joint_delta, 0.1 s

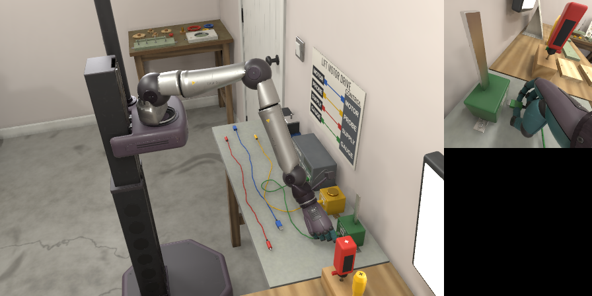R joints 19 81 -28 77 20 -8 64, 550 -423 30, 41 -1 -91, -5 -100 -1, 5, tips 18 32 107, 19 60 109, 6 45 62, -11 44 55, -22 42 50. Torso joints 827. Base. Camera 83 -1287 1044, 12 82 -56, 98 -19 -7

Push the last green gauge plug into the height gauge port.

R467512462493547524521495t500509495i501489494m500500500r500500500l501500500 B500500500
